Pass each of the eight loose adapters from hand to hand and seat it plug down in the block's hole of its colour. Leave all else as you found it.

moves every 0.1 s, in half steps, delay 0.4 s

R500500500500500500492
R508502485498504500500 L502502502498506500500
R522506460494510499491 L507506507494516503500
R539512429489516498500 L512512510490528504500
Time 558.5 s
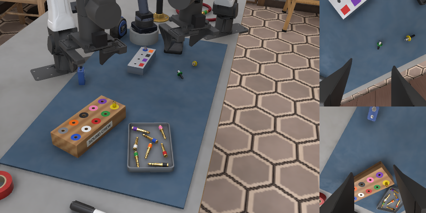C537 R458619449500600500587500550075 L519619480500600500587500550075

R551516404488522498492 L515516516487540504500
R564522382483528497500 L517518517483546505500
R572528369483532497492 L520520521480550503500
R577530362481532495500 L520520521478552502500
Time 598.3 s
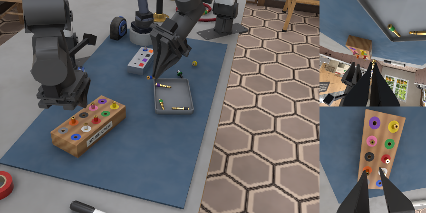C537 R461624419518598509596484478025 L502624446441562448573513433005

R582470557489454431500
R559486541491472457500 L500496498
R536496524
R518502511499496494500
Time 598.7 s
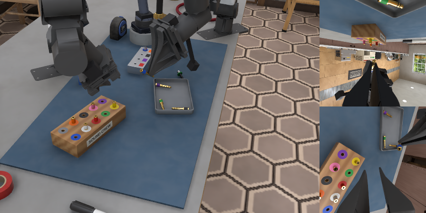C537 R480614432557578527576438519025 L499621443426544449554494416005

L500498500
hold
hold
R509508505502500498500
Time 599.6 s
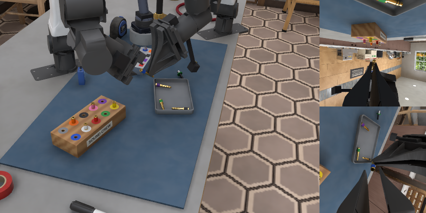C537 R491612440570562535553422533021 L499621442426543449554493416005

R502500500
R502498500500502498483
hold
R500500500500500500500
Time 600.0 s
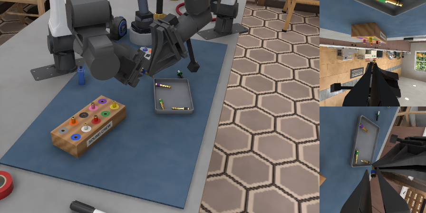C537 R494615441571561536551421532017 L499621442426543449554493416005

hold
hold
hold
L500498500500500500518
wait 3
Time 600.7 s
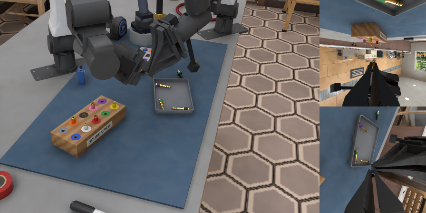C537 R494615441571560536551420532008 L499621442426543449554493416005

R490496491498500502500 L505498507499502496500
R472490478497498505500 L518502521502506488500
R450490457486494514500 L527514540507516470500
R431494436470486529500 L534528561516530447500
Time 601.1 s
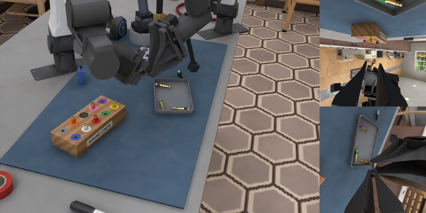C537 R494615441571560536551420532008 L499621442426543449554493416023

R416502421458478541500 L539540575521544432496
R406510410452474551500 L540550583528558426500
R405520404452470554500 L537556579534564434500
R406528400457468558500 L533554567536564447500
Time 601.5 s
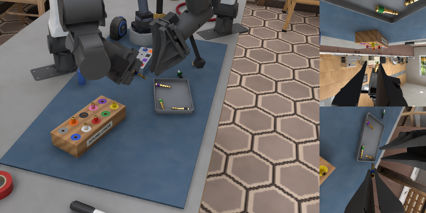C537 R488614436567567534555426538008 L502622447429554455546489412023

R413536403465468558500 L525544551531552465500
R423542415472470553500 L513532530519532481500
R443542436482478541500 L504520513509514490500
R468534463490486524500 L501510504504504497500
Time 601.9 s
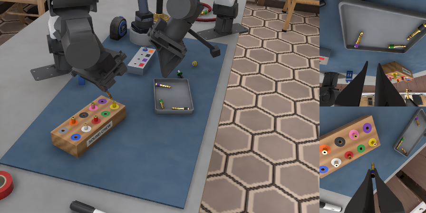C537 R471616419536592518564462567008 L509632462452587492506494400019

R487524482496494511500
hold
hold
hold
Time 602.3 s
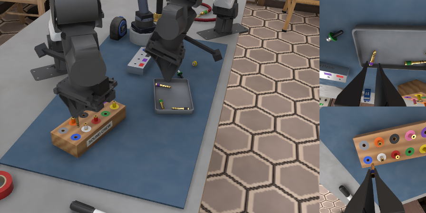C537 R458623404504600505558493581008 L512637467463592511487506401019

R500508500 L498514500500502500500
R500514500502500500500 L498526500
R500516500 L498530500
R500516500 L498526500
R500518500 L500520500
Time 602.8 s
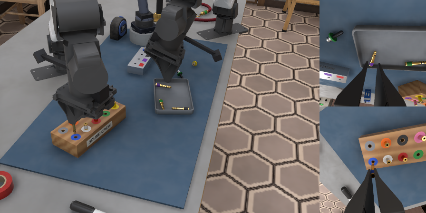C537 R457625403501600504557496582008 L512637467463592511487507401019

R502518500 L500512500
R500512500 L500506500
hold
hold
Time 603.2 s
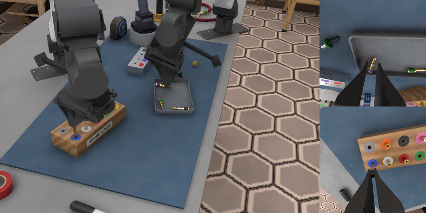C537 R457628403501600505558495582008 L511642467463592511486507401019

L500506500500500500481
hold
hold
hold
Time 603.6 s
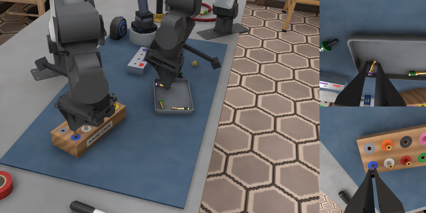C537 R457630403501600505557495582008 L511643467463592511486507401019

hold
hold
R500516500 L500486498
R500528500500500502500 L499466496498500502500
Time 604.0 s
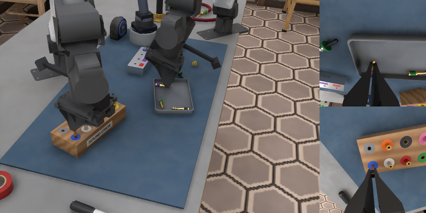C537 R458630403501600505557495582008 L511643467463592511487506401005

R500530500 L494458487493488507500
R500524500500500502511 L486458478486476512500
R500514500 L480460465479466520500
L475464458478462526500
L472466454479462530500
R500496500 L472466452479462534500
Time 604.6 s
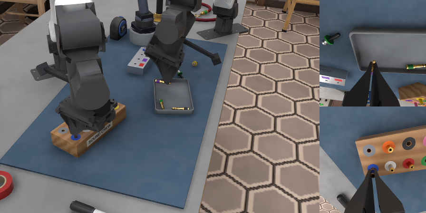C537 R458634403501600505558496582008 L511638466461592509489505401005

R500478500 L471468450480464536500
R505458503500502498500 L471472450482466537500
R522440525507512483500 L469472448484468541500
R543432552517522465506 L471472450485470543500
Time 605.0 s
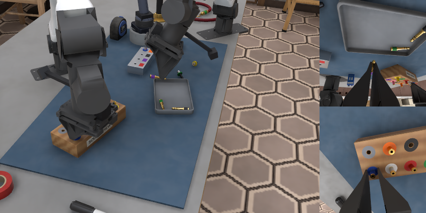C537 R458635403501600505557496582019 L507632459449585486512492401005

R566434578526530451500 L474474456486474541500
R578436595531534444500 L480478463490480536500
R588440605537536443500 L485484472494488525500
R593444606540534445500 L491488481497494517500
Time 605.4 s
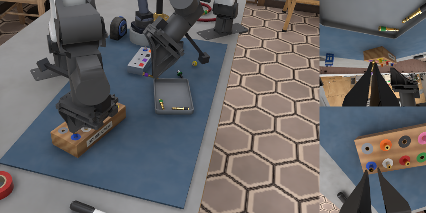C537 R459629404504600506559492580019 L501626450436567464537486408005

R585456599541530453500 L494494491497498509500
R575470587538524459500
R552486560524514474500
R534498537
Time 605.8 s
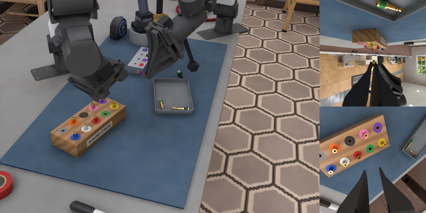C537 R471618418535592518565462565025 L498623443429550451552490415005

R517502517504502497500
R507502507
hold
hold
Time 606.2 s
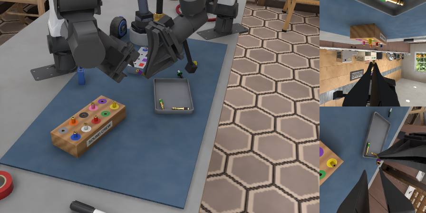C537 R487611437565569531558428539025 L497621441427545449554492416005

R509510503502500498500
R515518506501500496492
R515520506501500496500
R513516506
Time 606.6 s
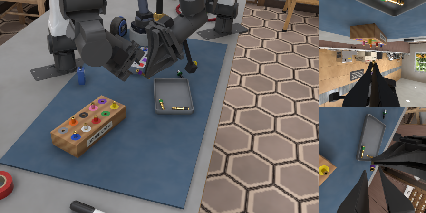C537 R489611439566568531558427537025 L497622441427546449554492416005

R509510505
hold
hold
R502498500500500500483
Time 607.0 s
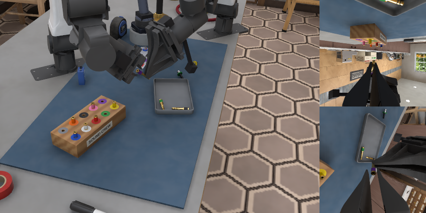C537 R491614440567567532556426537017 L497622441427546449554492416005

hold
hold
hold
hold
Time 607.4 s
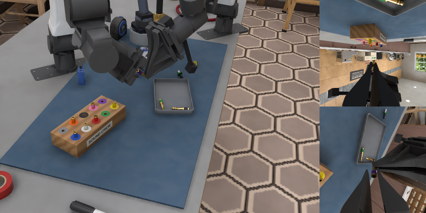C537 R491616440567567532556426537017 L497622441427546449554492416005

hold
L500500500500500500516
hold
L500502500
hold
R493498497501502504500 L504500501502498500500
R480492491502506512500 L511502504508494499500
